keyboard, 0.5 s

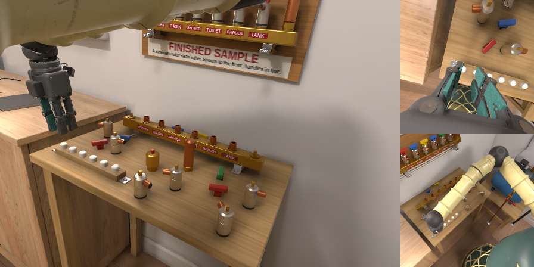R -351 276 610, 6 99 10, 88 0 -47, 28. Camera 1131, 4 40 91, 100 -9 0

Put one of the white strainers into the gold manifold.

> a8 f49 w2
